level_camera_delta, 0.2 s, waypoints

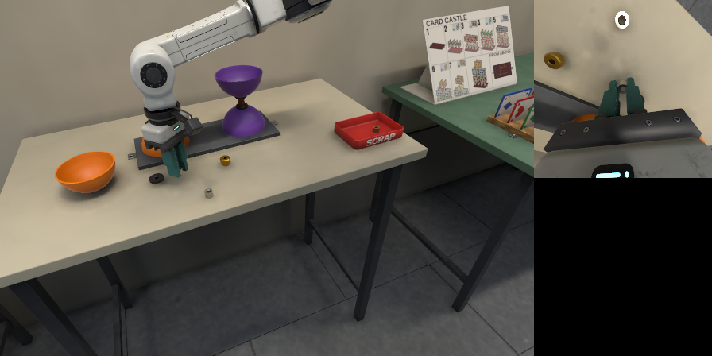R -221 420 596, 0 100 0, -45 0 -89, 17. Base. Camera 461, -3 61 79, 100 5 0

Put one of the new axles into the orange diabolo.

R499466505500517500483 B500500500
